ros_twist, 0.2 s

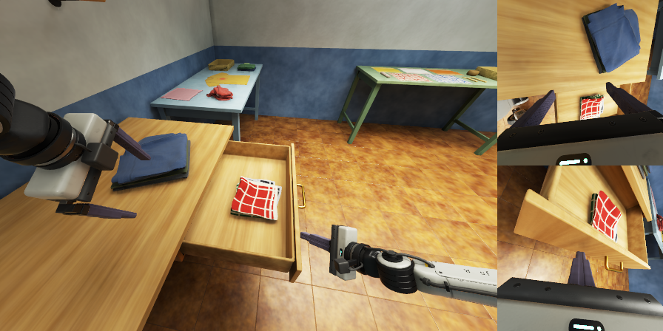R 420 -199 713, 61 44 -66, 78 -14 62, 0. L 409 258 1001, 42 0 -91, 91 0 42, 128. Base. Head 0 42. Camera 154 0 1287, 74 0 -67, 0 -100 0

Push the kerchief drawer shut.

right_twist: {linear: {x: 0.006, y: 0.031, z: 0.001}, angular: {x: 0.00, y: 0.00, z: 0.00}}
right_gripper: {position: 0.000}
left_twist: {linear: {x: 0.000, y: 0.000, z: 0.000}, angular: {x: 0.00, y: 0.00, z: 0.00}}
left_gripper: {position: 0.128}
cmd_vel: {linear: {x: 0.000, y: 0.000}, angular: {z: 0.00}}
head: {pan: 0.00, tilt: 0.00}
